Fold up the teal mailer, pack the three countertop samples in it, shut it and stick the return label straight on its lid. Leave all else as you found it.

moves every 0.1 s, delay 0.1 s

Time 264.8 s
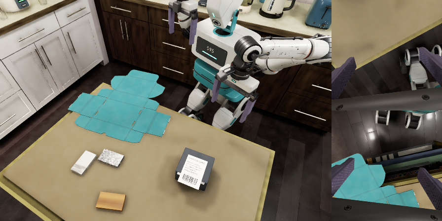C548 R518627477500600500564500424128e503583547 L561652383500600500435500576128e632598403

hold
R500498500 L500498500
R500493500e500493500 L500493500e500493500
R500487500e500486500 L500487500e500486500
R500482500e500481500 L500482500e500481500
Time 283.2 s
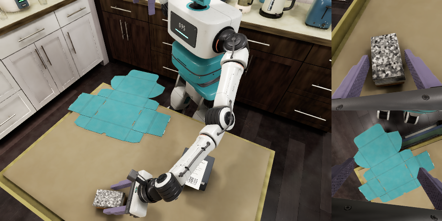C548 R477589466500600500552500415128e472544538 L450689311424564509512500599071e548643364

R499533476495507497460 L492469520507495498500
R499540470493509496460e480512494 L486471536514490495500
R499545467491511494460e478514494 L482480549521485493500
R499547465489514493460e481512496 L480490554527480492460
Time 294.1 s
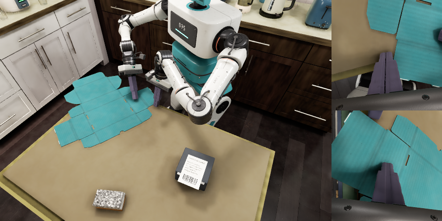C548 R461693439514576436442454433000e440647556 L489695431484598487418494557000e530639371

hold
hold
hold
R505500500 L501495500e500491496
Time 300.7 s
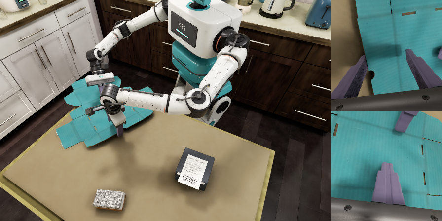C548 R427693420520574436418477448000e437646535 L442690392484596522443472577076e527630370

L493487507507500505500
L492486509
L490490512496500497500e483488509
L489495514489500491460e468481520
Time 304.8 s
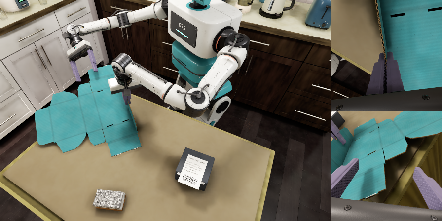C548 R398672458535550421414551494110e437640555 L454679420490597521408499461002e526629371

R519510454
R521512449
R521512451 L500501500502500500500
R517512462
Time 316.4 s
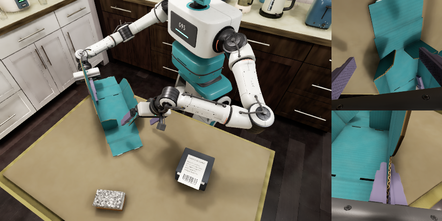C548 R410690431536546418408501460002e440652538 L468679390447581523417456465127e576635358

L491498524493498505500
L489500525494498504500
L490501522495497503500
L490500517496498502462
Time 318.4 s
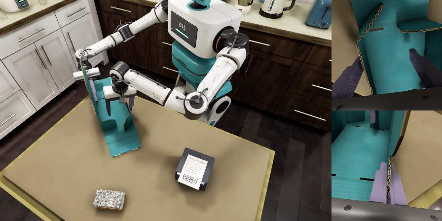C548 R410690431535546418408500461002e440653538 L445687409488599508410492458107e520635378

L497513493484494489500
L499507491486496492500
R502507501 L503504485491498495500
R501507503 L506501480494499498500e501494496
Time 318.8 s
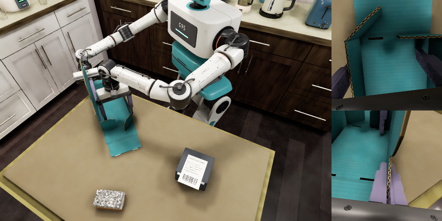C548 R410690431535546418408501461002e440653538 L444692407503599489412497453114e511632386

R500507506 L506500481
R498507509 L504499486
R498507510 L503498490
R499507508 L502499493
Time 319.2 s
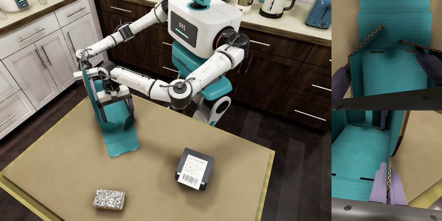C548 R410690432534546418408501462002e440653539 L446692400505599484412496452114e513631384

R500506505 L501501495
L501504497
L501508498
L500510499
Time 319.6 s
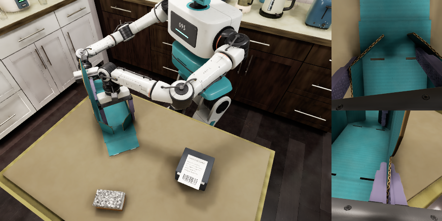C548 R409690433534546418407501462002e440653540 L447692398505599484412496452114e514631383

L500508499
R500507504 L499505501
R501507502 L498503506
R502507499 L497501512
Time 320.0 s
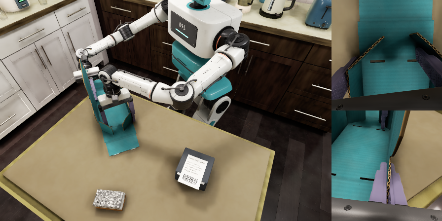C548 R409690433534546418407501462002e440653540 L447694398505599484412496452114e514632383

R504507496 L495498519
R506506494 L495497517
R506506495 L497497510
L499499503500499500500
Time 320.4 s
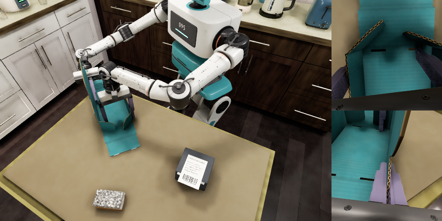C548 R409690432534546418408500462002e440653539 L446693404505599483412496453114e511632386

hold
hold
hold
R503505499504499501500 L503490502504503501514
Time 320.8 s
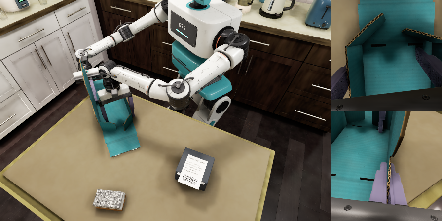C548 R410690431534546418408500462002e440653539 L446693404505598483412496452114e511632386

R503504499503499501500 L507480505509506501500
R503502500502498501500 L510474505511507502500
R502501500501498501500 L512472505512506503500e518493479
L514470502513503504500
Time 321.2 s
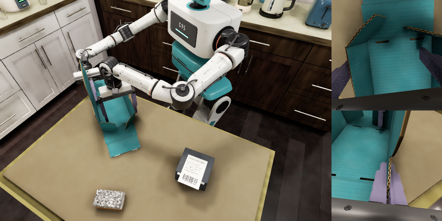C548 R410690431534546418408501462002e440653539 L448686406502600494409499459128e515631381

L516469497514501505500
R501501501501499500500 L519474490515500506500
L522481484516500506500
L525490473518500506500
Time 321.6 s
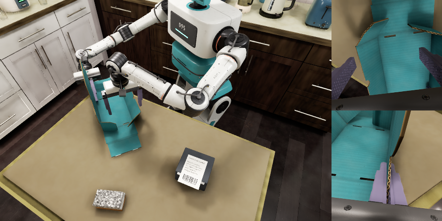C548 R410690431535546418408501461002e440653539 L455673405493599514408499461128e527630371

L527499463520500507500
L528504454519500507500
L528506449518500507500
L525512449516500507500
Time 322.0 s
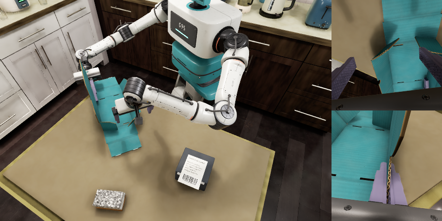C548 R410690431535546418408502461002e440653539 L467671390483590541408500461128e549635361

R500500500 L522519451514500506500
R500499500499499501500 L517525458511500504500
R500498501497500500500 L513528468507501503500
R500496501496500498500 L508528481503501502500
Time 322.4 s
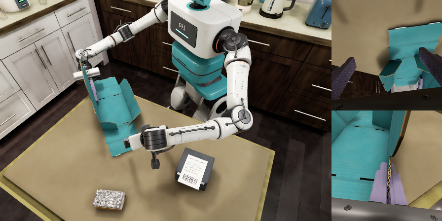C548 R410690431535545418408501461002e441653539 L477680367474575561408500461128e561640360

R499494502495500498500 L504525491
R499494501494499498500 L502522496499500499500
R499497501494500498500 L501517498
R499498500 L500510499
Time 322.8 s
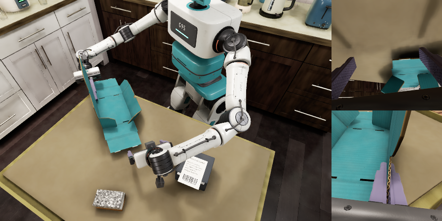C548 R410688432537537415408501460002e442655539 L479690363474574562408500462128e560643361

hold
hold
R500500500
L499500501
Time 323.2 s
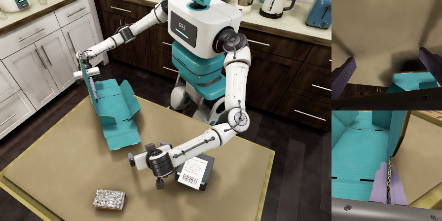C548 R410687432537536414408501461002e442655539 L479692363474574562408500462128e560643361

L497499507e503498499
L494498514
L492497519
L491496522499500501500
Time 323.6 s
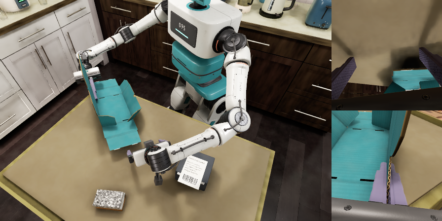C548 R410687432537536414408501461002e442655539 L477691368474574562408500462128e560643361

R500501500501500501500 L490492521494499506500
R500503499503500502500 L490487520488499510500
R502504497505500502500 L491485521486500510500
R502505497506500503500 L492487517487499508500
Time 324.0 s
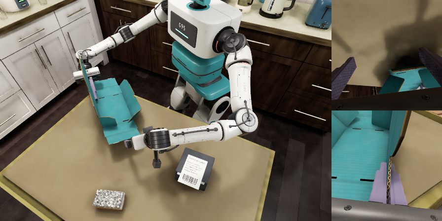C548 R410689432537540416408501460002e441654539 L473687377465580549409484461128e569643361

R501505497505500503500 L493489515489499507500
R500506499504500503500 L494489514489499506500
R500506499 L494489515489498507500
L493490519490499508500
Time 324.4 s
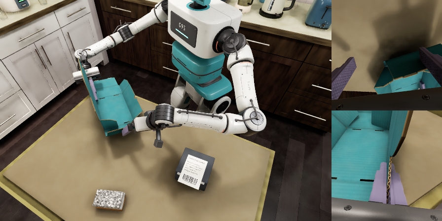C548 R410689431537543418408503460002e440653538 L470683382457583535412470462128e573641360

L495491521491499508500
L495492522491498509500
L495495522491498508500
L493497523492498506500
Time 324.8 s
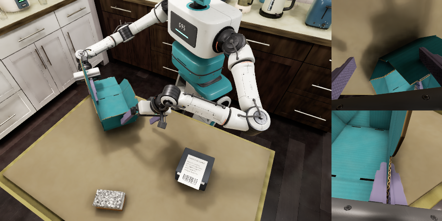C548 R411690431536545418408501460002e440653538 L468679392444581519419452465128e576641360

R499501500 L491498525493498505500
L490500526494498504500
L490500523495498503500e479509504
L490500518496498502462
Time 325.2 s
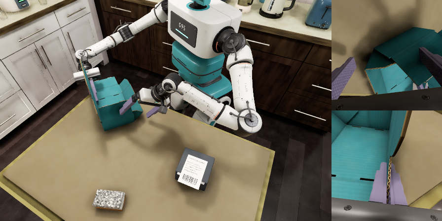C548 R410690431536545418408501460002e440653538 L463678403438578509424444467128e569646362

L489499510498499500500
L486498502500501498500
L481496495501501497500
L478495493502500496500
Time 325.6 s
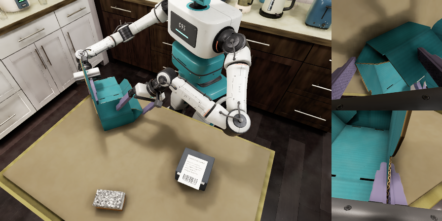C548 R410690431536546419408501460002e440653538 L458677405439579508424444468111e562647363

L479496494502500496500
R503501499501499500500 L480496497502501495500
L483499507503501493500
L485503518505500491500
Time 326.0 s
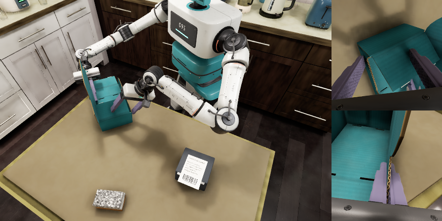C548 R409690432534546418408501462002e440653539 L450675404447584511418453466090e548645365

L486506523506500488500
L488509521506500487500
L491515512504499487500
L496522502502499486510
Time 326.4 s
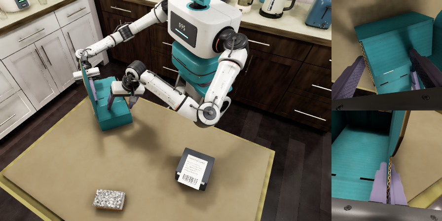C548 R409690432534546418408501462002e440653539 L445679411464592517411473463090e534644371

L498525494497496484500
L497525490492493482524
L496523489487492482500
L497519490484492484500e467484525
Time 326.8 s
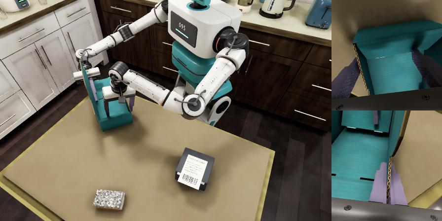C548 R410690431535546418408501461002e440653539 L444687409486599509410491458110e524641377

L499512492484494488500
L500507492487496491500
R500501502 L503504485490497494500
R499501504 L505502479494498498500
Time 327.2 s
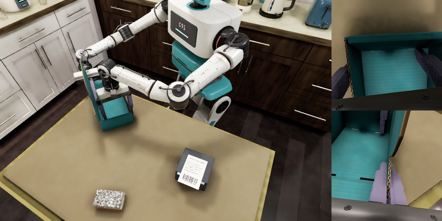C548 R410690431534546418408501462002e440653539 L444692406504599487412497453114e511635388

R498500508 L507501478496498499500
R496500512 L508501478
R494501515 L508501478
R493501516 L508502479
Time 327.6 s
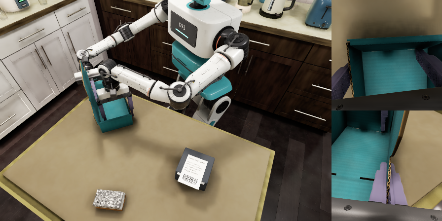C548 R411690431534546418407501463003e441653539 L445691403502599485410495457114e513634385

L508505482
L506508485
L506511486
L506514485
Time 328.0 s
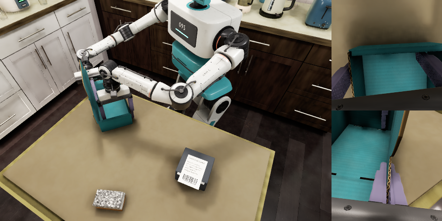C548 R410690431534546418407501463003e441653540 L445691401501599485410495457114e514635384

L507515485
L507516486
R495501509 L506513491
R496500506 L504506497
